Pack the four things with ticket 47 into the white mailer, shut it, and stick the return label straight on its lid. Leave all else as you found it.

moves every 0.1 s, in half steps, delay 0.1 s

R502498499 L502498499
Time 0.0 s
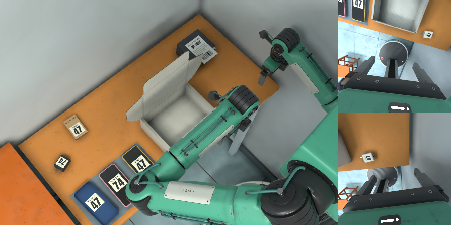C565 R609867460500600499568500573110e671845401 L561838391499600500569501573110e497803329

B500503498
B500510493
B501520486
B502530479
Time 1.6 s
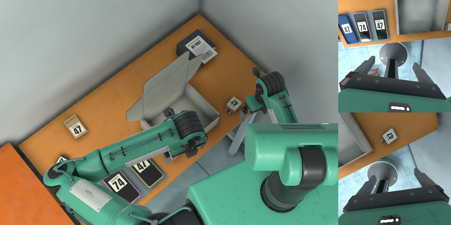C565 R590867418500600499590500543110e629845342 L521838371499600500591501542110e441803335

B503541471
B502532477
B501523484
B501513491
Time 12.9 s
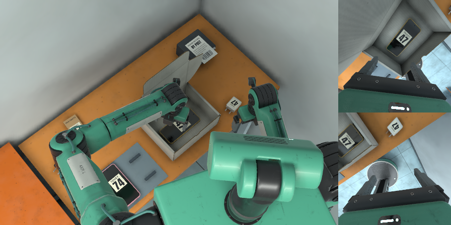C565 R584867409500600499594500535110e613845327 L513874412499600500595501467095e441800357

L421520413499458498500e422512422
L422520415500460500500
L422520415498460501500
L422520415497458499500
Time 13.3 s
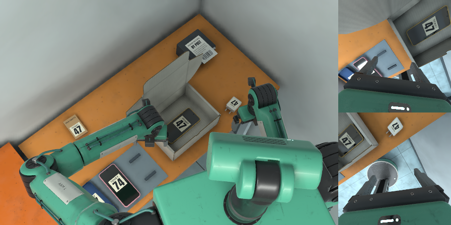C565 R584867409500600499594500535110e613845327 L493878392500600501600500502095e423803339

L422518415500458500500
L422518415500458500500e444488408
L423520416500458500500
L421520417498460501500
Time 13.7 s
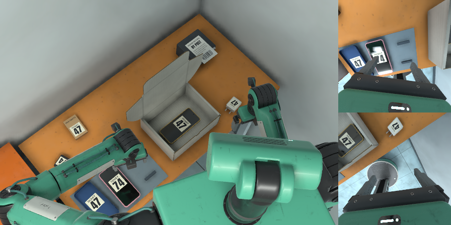C565 R584867409500600499594500535110e613845327 L476883374500600501594500534095e410802318

L423520416498460501500
L424518418500460500500
L424518418500462500500e466462413
L434516430500468500500e472460430
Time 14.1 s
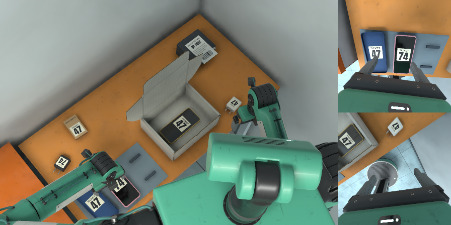C565 R584867409500600499594500535110e613845328 L458887356500600500579500561095e400797296

L453512445500476500500
L471506466500486500500
L489502486500494500500
hold
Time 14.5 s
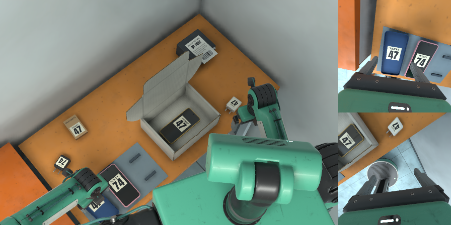C565 R584867408500600499594500535110e613845328 L448890346500600501569500573095e395790284

L502498499
L501498497498500501500
hold
L503498498
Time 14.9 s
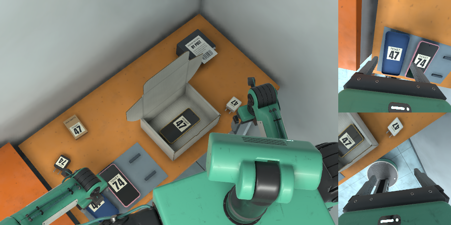C565 R584867409500600499594500535110e613845328 L448890346500600500568500573095e395790284

hold
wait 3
L503498501
hold
hold
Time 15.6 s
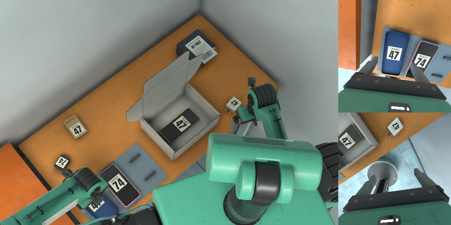C565 R584867409500600499594500535110e613845328 L448890346500600500568500573095e395790284

L502502499
L503516498
L502530496
L501538497
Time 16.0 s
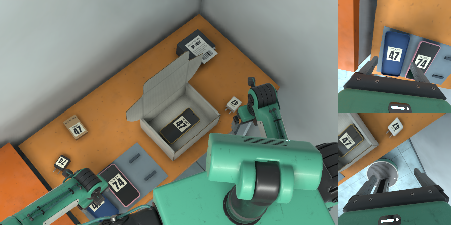C565 R584867409500600499594500535110e613845328 L449892346500600500568500573095e396791284

L501540497
L501538497502500499500
L502532496
L502516499
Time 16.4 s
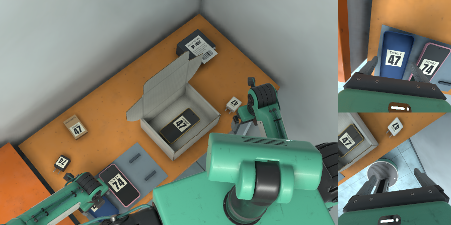C565 R584867409500600499594500535110e613845328 L448901345500600500568500573095e398795285

L502504499
hold
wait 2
L502498499500500500479
hold
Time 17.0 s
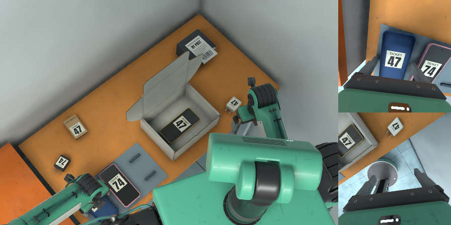C565 R584867409500600499594500535110e613845328 L448903345500600500568499573095e399797285

hold
hold
L502482499
L502454499500502500495
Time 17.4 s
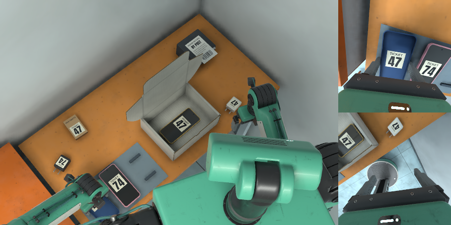C565 R584867409500600499594500535110e613845328 L448903345500600500568499573077e399797285

L502424499500512500500e476458496
L503402501500526500500
L512404511500538500500
L532422532500544500500
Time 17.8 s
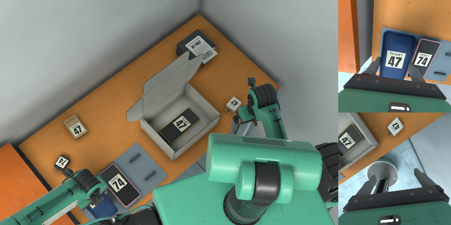C565 R584867409500600499594500535110e613845328 L448888345500600501575499566077e394788284

L553446554499546503500
L573470574501546502500
L583488585500546500500e536542608
L586496587500546500500e545540616
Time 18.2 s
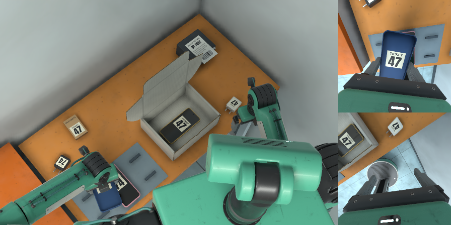C565 R584867408500600499594500535110e613845328 L459876356500600500593500536077e396790295

L588500589500546500500e553536616
L586502587500546500500e559530612
L585502585503546501500e564522608
L586502587503546501500
